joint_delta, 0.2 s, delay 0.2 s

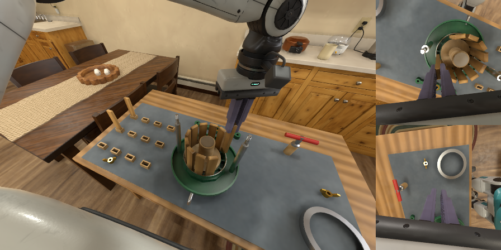R joints 148 62 -124 107 -61 101 -29, 380 -330 313, 0 0 -100, -93 36 0, 12. L joints 129 2 -118 83 134 -75 88, 435 -24 241, 0 0 -100, -40 92 0, 10. Torso joints 370. Base. Head 17 46. Camera 147 24 520, 67 21 -72, 29 -96 0

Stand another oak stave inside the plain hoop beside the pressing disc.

L474497481527474546516490
